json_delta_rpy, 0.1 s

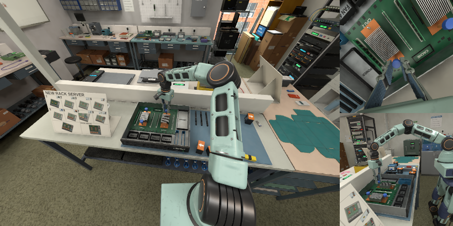R 607 149 85, 0 -1 -100, 53 85 0, 23. Base. Head -1 47. Camera 0 134 697, 68 -1 -73, -2 -100 0

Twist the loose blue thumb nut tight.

{"arm": {"position": {"x": 0.3, "y": 0.5, "z": 0.3}, "rotation": {"roll": 0.0, "pitch": 0.0, "yaw": -3.9}, "grip": 0.09}}
